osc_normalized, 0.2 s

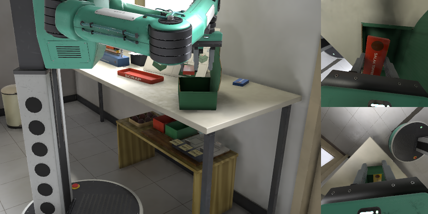R 520 -140 212, -1 1 -100, -100 -8 1, 40. L 492 132 136, -1 1 -100, 99 -11 -1, 49. Base. Camera 384 -1278 483, -1 94 -35, 100 1 0

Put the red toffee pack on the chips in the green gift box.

[0.000, -0.003, 0.000, 0.000, 0.000, 0.000, 0.28, 0.086, -0.168, -0.164, -0.008, -0.014, 0.018, 0.15, 0.000, 0.000, 0.000]
